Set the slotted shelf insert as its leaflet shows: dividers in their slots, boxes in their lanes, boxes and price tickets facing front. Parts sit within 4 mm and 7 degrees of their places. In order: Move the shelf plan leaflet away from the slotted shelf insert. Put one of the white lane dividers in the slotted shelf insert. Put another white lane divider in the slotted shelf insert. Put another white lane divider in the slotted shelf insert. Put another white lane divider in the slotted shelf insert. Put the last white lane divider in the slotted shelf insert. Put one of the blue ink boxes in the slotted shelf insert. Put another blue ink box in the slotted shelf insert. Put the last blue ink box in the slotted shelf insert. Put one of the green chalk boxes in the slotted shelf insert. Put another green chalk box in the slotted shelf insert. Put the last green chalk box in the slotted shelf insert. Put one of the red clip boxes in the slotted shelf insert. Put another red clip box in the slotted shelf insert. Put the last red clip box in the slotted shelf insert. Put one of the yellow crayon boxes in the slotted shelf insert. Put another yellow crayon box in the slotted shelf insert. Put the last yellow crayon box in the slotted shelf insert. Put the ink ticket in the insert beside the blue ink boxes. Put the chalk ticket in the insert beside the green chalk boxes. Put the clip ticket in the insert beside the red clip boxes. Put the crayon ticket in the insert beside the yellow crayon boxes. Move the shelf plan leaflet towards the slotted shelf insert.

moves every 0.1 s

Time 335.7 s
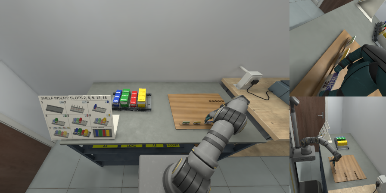C546 R617659340500600495400500498029t514510605i513568605m505536559e585588300 E500546

Rt498493500i499508500
Rt499497500i500503500
hold
Rt500501500i500499500
Ri500499500
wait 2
R501500502496500500500
R501501504494501500500
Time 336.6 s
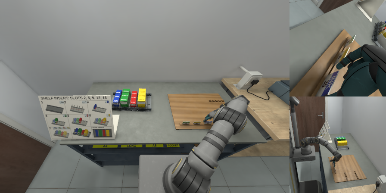C546 R617659340500600494400500498038t512505605i512574605m505537562e585588300 E500546

R501501504494501500500
hold
R500500500
hold
hold
Rt500504500i500496500
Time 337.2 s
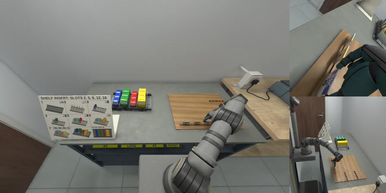C546 R617659341500599489400500499037t512505605i512574605m505537562e586592301 E500546

hold
Rt500504500i500496500
Rt500504500i500496500
Ri500496500
Rt500501500i500499500
Rt501504500i501495500m500500498
Rm500500497
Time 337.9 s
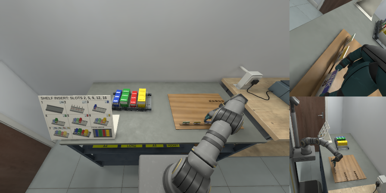C546 R618659341500599489400500499031t513509605i513569606m505537561e586592301 E500546

Rt501505500
Rt500506499i500495499m500500497
Rm500500497
hold
hold
R500499499504500500500t500507500i501493500m500500498
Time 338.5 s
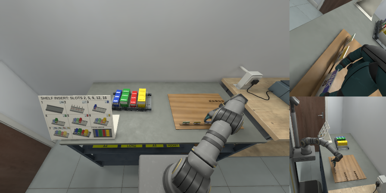C546 R618659341500599489400500499030t513510604i513569605m505537557e586592301 E500546

R500499497506500500500t500511499i501489499
R500499497506500500500m500500498
Rt501512499i501488499m500500498
hold
hold
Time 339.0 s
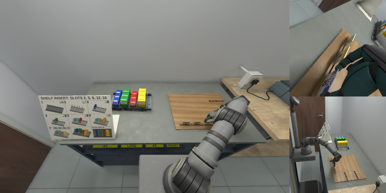C546 R618659340500600495400500499029t513510604i513568605m505537554e586588300 E500546

R499483500m500501499
R495466501
R476456504
R454458508
R435466511
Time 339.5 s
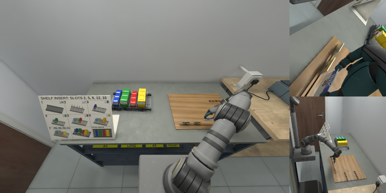C546 R610646341500600496400500499030t513510604i513568605m505538553e580578298 E500546

R426474512
R422482512500501501500
R421487513
R420490513e463476488
R420492513
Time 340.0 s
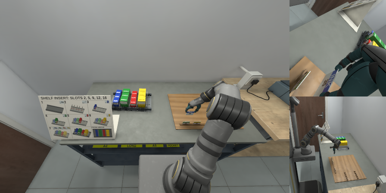C546 R576638347500600496400500500030t513510604i513568605m505538553e562562292 E500546

R420493513501501501500
R421495513
R421496513
R421497513
R421499513
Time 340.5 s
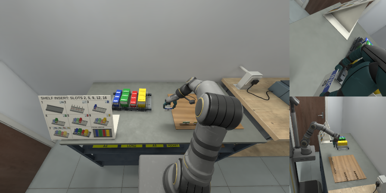C546 R540636353500600497400500501030t513510604i513568605m505538553e550556288 E500546

R422500513501501500500
R421501513
R421502514501501501500
R421503514
R422505514501501501500
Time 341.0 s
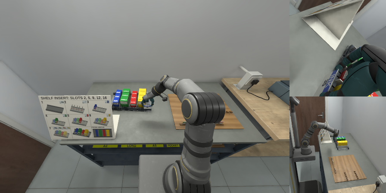C546 R504636359500600497400500502030t513510604i513568605m505538553e542558292 E500546

R422507514
R422509513501501501500
R422511514501501501500
R423513514
R425518514502501501500e459536520
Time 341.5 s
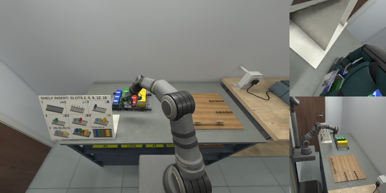C546 R468641364500600497400500503030t513510604i513568605m505538553e529568302 E500546

R430523512
R445528510
R463529507
R482521505501501501500
R494511503
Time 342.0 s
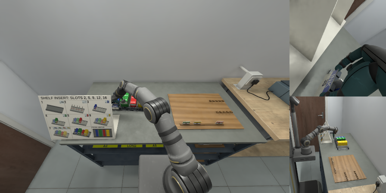C546 R445652368499600498400499504030t513510604i513568605m505538553e515584308 E500546

hold
R501500501
hold
hold
R502501502502500501500
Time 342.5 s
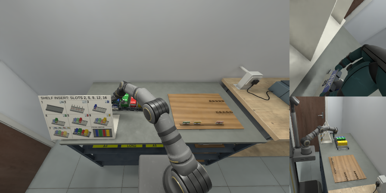C546 R445652368499600499400499504030t513510604i513568605m505538553e515585309 E500546

R502502504503500502500
R502503505504500503500
R502503505504501504500
R502504504505501504500
R502504504505500504500
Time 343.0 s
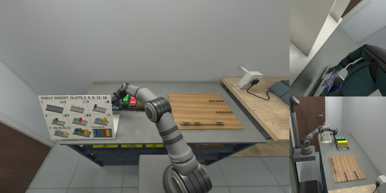C546 R445654371494600505400493505030t513510604i513568605m505538553e517584309 E500546

R502504505504500503500
R502502505
R502501506
R502502505
R502503503499500501500
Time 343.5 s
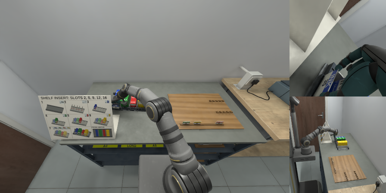C546 R445656373492599508400491505030t513510604i513568605m505538553e518585310 E500546

R503503501498500501500
R503502501497500500500
R501502502495500497500
R499502503493500495500
R498504503492500495500
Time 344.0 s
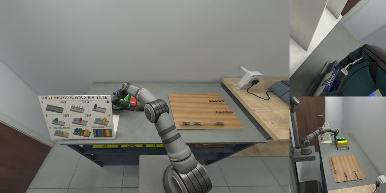C546 R445657374495600500400495505030t513511604i513568605m505538553e516589312 E500546

R499505503493500496500
R499506502494500496500
R500504501
hold
hold
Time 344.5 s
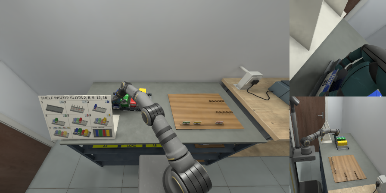C546 R445659374499600494400500505030t513511604i513568605m505538553e512598313 E500546

hold
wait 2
R502499501
hold
hold
R502499500
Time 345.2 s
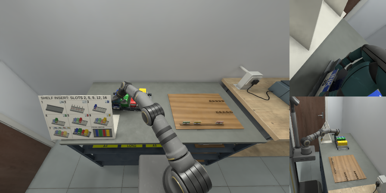C546 R445659374499600494400499505030t514511604i513568605m505538553e513598313 E500546

hold
Rt500506500i500493500
R502499500499500500500t500501500i500499500
Rt500499500i500501500
Rt500498500i500501500
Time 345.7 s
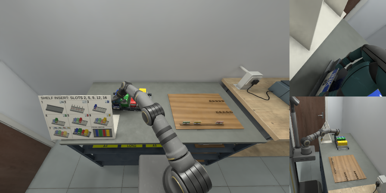C546 R445659374499600493400499505032t514510605i513571605m505538553e513598313 E500546

Rt500497500i500501500
Ri500501500
hold
hold
R501483501
R503467500
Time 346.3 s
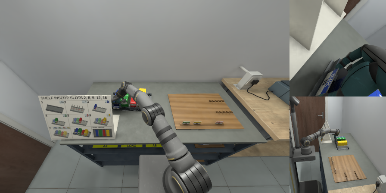C546 R445658374499600493400500505035t514507605i513571606m505538553e513597313 E500546

R513456497
R527457492m500500501
R547469487501499500500m500499504
R563483483t499500500m500499506
R573494480501498499500m500499506
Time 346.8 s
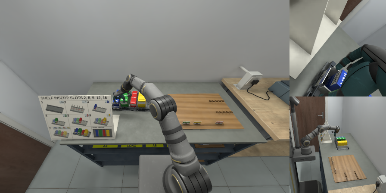C546 R460642370499600495400499505034t514507605i513571605m505537557e523577308 E500546

R576498479m500500505e536460477
R576500480
R576501480500499500500m500500502
R576502480
R575503480500498499500
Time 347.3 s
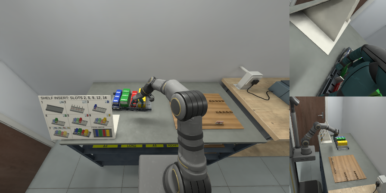C546 R490642362499600496400499504034t513507605i513571605m505537562e539562297 E500546

R575503480500498499500
R575503481
R576504481501499500500
R576505481
R575506480
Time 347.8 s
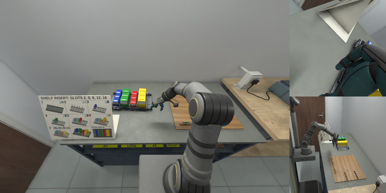C546 R527644353499600498400499502034t513507605i513571605m505536562e548557290 E500546

R575506480500498499500
R576507481
R575508481
R573510481500499500500
R569512482501499500500
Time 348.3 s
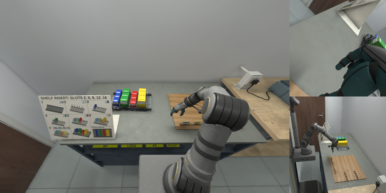C546 R560647344499600499400499500034t513507605i513571605m505536562e558558289 E500546

R558515485e519511510
R544516489
R525511494500499499500
R511505497
hold
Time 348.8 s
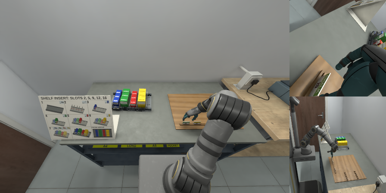C546 R578653339499600500400499499034t513507605i513571605m505536562e564562292 E500546

hold
hold
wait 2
R499501501
hold
hold
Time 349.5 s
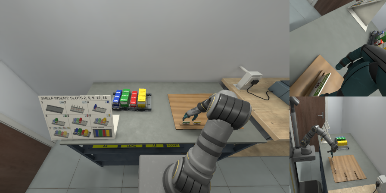C546 R578653339500600500400500499034t513507605i513571605m505536562e564562292 E500546

hold
R498503500497500500500t500498500i500502500
R497506501494500500500
R498511501
R499513501
R500513500
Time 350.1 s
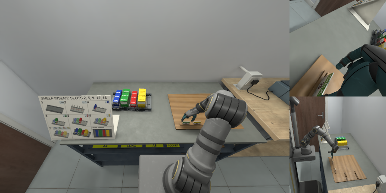C546 R577656339500600494400500499037t513506605i513573606m505536562e565565295 E500546

R500511500
R500507501
hold
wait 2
Rt500503500i500498500
Rt500505500i500496500
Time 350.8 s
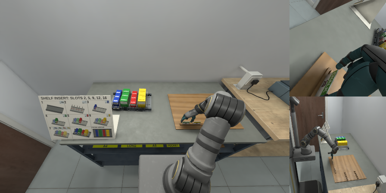C546 R577659340500600495400500499036t513506605i513573605m505536562e566566296 E500546

hold
Rt500504500i500496500
Rt500499500i500499500
Rt500503500i500496500
Rt500505500i500495500m500500498
Rt500506500m500500497
Rt500506500i500495500
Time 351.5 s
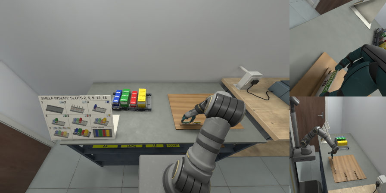C546 R577659340500600495400500499030t513510605i513569606m505537560e566566296 E500546

Rm500500497
Ri500494499m500500497
hold
Rt500507499i500493499m500500498
R500500499502501500500t501511498i501490499m500500498
R500500498503501500500t501512498i501489499m500500498
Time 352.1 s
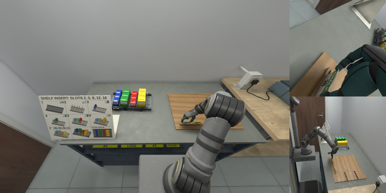C546 R577659340500600495400500499030t513510605i512568605m505537556e565566296 E500546

R501500498503500500500t500512499i501488499m500500498
Rm500501498
hold
hold
R498484501
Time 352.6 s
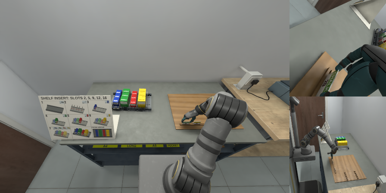C546 R577659339500600498400500499030t512511605i513568605m505538553e566565295 E500546

R492471503
R471470508
R448481513501501500500
R431490518
R426494519
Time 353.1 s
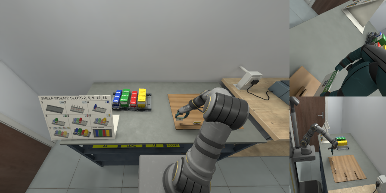C546 R562650343501600499400501500030t512511605i513568605m505538553e558559290 E500546

R425496519500501500500
R425497519501502500500
R425498519
R425498519
R425499519501501501500
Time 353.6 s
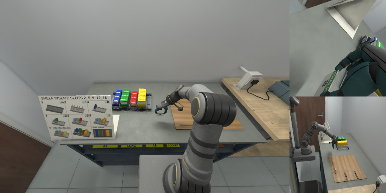C546 R528649352501600499400501501030t512511605i513568605m505538553e549558291 E500546

R425500520
R426501520501502501500
R426501520
R425501519
R425502520502501500500e468519519
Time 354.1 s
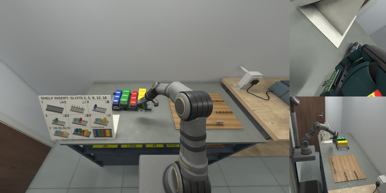C546 R494649360501600499400501503030t512511605i512568605m505538553e539563298 E500546

R427503520e465523518
R430505519502502500500
R441507516
R454509512
R474507508
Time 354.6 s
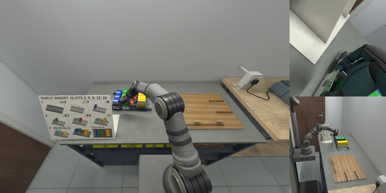C546 R464651368501600500400501505030t512511605i513568605m505538553e524574306 E500546

hold
hold
hold
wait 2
R502499500
R503499500
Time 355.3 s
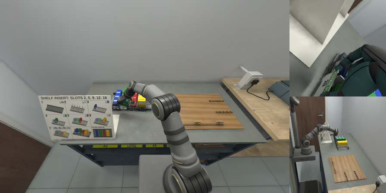C546 R461652369501600501400501505030t512511605i513568605m505538553e523576307 E500546

hold
hold
hold
hold
R501501501501500502500
R502503503503500503500
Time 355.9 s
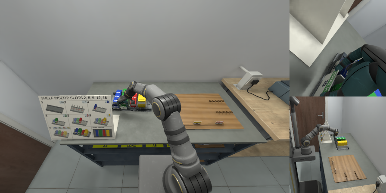C546 R462653369500600502400500505030t512511605i513568605m505538553e523575307 E500546

R503505503504500504500
R502505503504500505500
R502505503504500505500
R502504504504500504500
R502503505
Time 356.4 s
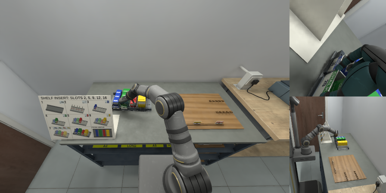C546 R462655371493599508400493505030t512511605i513568605m505538553e526575308 E500546

R502502505
R501502504499500501500
R501503502498500500500
R502503501497500500500
R503502501497500499500
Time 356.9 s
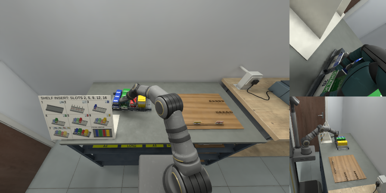C546 R462657372493600506400493505030t512511605i513568605m505538553e526577309 E500546

R502502502495500497500
R499503502493499495500
R498504503493499495500
R498505503493500496500
R499505502494500497500
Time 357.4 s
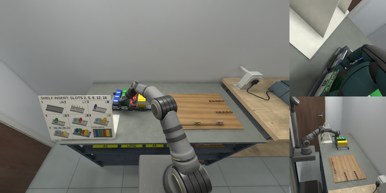C546 R462658373499600496400500505030t512511605i513568605m505538553e523583311 E500546

R500504501
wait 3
Rt500506500i501494500
Rt499500500i500499500
Rt500499500i500501500
Rt500499500i500502500
Rt500498500i500502500
Ri500502500
hold
hold
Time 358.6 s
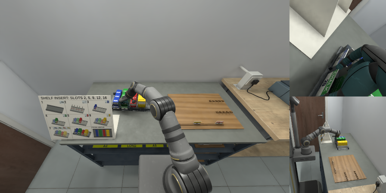C546 R462659373501600494400501504035t512507605i513572605m505538553e522585312 E500546

hold
R501483500
R503468499
R517459497
R535463493
